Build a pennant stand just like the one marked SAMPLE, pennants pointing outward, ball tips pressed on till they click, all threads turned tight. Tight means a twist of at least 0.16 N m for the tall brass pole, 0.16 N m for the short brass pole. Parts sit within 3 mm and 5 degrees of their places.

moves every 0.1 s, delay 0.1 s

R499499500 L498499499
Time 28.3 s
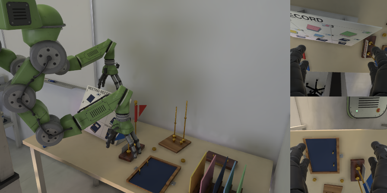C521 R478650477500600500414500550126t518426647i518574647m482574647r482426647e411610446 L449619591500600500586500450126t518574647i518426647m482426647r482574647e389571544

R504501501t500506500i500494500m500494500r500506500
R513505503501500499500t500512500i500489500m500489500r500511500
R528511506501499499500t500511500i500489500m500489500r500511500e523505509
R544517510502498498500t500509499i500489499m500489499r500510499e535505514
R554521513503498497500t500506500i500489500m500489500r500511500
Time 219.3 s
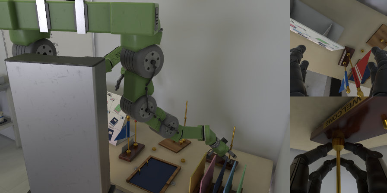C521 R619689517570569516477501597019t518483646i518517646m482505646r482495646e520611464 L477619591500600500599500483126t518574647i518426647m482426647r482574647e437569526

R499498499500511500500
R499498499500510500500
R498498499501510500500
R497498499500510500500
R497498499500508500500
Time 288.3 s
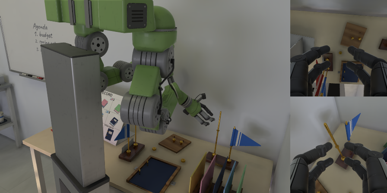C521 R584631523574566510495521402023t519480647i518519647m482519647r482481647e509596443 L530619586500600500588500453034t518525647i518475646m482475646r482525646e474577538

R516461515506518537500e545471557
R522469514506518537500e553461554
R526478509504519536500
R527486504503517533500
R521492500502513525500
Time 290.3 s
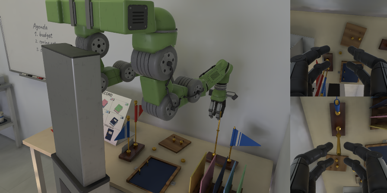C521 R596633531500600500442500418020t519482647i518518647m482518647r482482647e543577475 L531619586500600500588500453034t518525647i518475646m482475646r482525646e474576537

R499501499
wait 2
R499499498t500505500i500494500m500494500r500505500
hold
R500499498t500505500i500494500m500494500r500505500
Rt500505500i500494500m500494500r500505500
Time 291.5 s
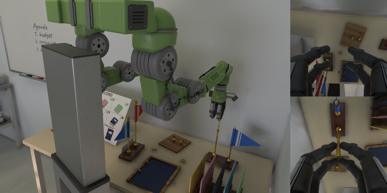C521 R596634530500600500442500418004t519490647i518510648m482506647r482491647e543578474 L531619586500600500588500453034t518525647i518475646m482475646r482525646e474576537

Rt500508498i500490496m500493496r500506497
Rt500511496i500485494m500488493r500511494
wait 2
R499499500500506500500
R500499501500515500500
R501499502500524499500
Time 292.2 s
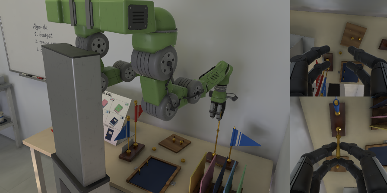C521 R596634530500600500440500420002t519491647i518509647m482504646r482493646e543578474 L531619586500600500588500453034t518525647i518475646m482475646r482525646e474576537

R502499503500531499500
R503499502500536500500
R504499502500538500500
R505499501500538499500
R505499500501539499500
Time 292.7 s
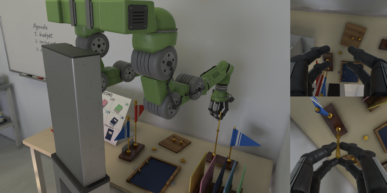C521 R598634532500600499407500463002t518491647i518509647m482504646r482493646e545574476 L531619586500600500588500453034t518525647i518475646m482475646r482525646e474576537

R505499499501539499500
R505499498500539500500
R504499498500539500500
R504499497501539499500
R504499496501539499500
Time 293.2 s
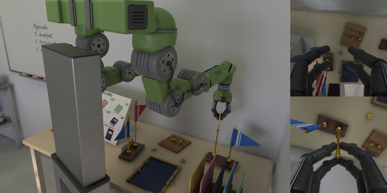C521 R601634532500600499405500532002t518491647i518508647m482504646r482493646e547570477 L531619586500600500588500453034t518525647i518475646m482475646r482525646e474576537

R503499495500539500500
R503499495500539500500
R502499494500538499500
R501499493500539499500
R500499493500539500500
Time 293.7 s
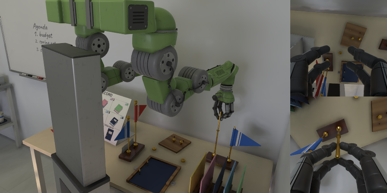C521 R604634530501600500448501585002t518491647i518508647m482504646r482493646e548567476 L531619586500600500588500453034t518525647i518475646m482475646r482525646e474576537

R500499493501537500500
R499499494501534500500
R498499495500528500500
R497499496500521500500
R498499498500511500500
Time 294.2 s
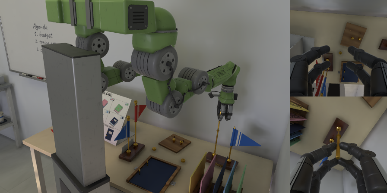C521 R604634527500600500507500600002t518491647i518509647m482504646r482493646e548568474 L531619586500600500588500453034t518525647i518475646m482475646r482525646e474576537

R498499499500504500500
hold
Ri499487494
R498502499500501500500i499487494
R498502498500506500500i499487494e501505501
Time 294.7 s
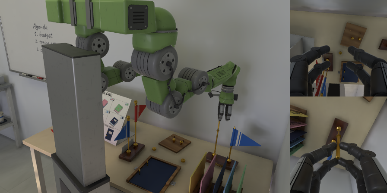C521 R604634527500600500518500598002t518491647i518509647m482504646r482493646e547568474 L531619586500600500588500453034t518525647i518475646m482475646r482525646e474576537

R498501497500513500500i498487495
R497501496500522500500i498487495
R497501495500529499500i498487494
R496501495500533499500i498486494
R495501495500535500500i498486494
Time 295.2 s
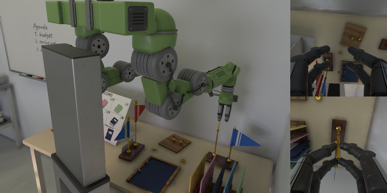C521 R604634525501600500550500586002t518491647i518509647m482504646r482493646e547568473 L531619586500600500588500453034t518525647i518475646m482475646r482525646e474577537

R494501495500536500500i498487494
R494501495500537500500i498487494
R493501496500537500500i498487494
R493501497500536500500i498486494
R493501498500536500500i498486494
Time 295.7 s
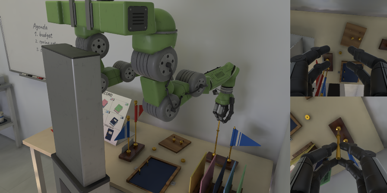C521 R602634524500600500592500538002t518491647i518509647m482504646r482493646e545569471 L531619586500600500588500453034t518525647i518475646m482475646r482525646e474577537

R493501498500537500500i498486494
R492501499500537500500i498486494
R492501500500536500500i498486494
R493501501500536500500i497486494
R493501502500536500500i497486494
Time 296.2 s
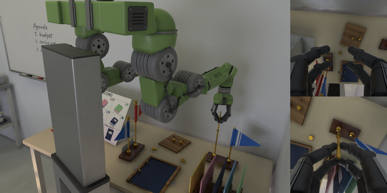C521 R599635523500600500597500475002t518491647i518509647m482504646r482493646e543569470 L531619586500600500588500453034t518525647i518475646m482475646r482525646e474577537

R493501502500537500500i497486494
R494501503500536500500i497486494
R495501503500535500500i497486494
R496500504499533500500i497486494
R497500503499526500500i497486494
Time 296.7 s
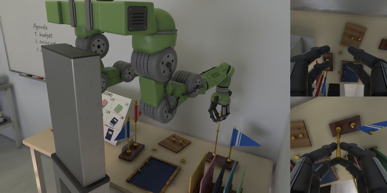C521 R596635525500600500562500422002t518491647i518509647m482504646r482493646e541570470 L531619586500600500588500453034t518525647i518475646m482475646r482525646e474577537

R497501502500519500500i497486494
R498501501500510500500i497486494
R499500500500504500500i497486494
Ri497486494
Ri497486494e500523500
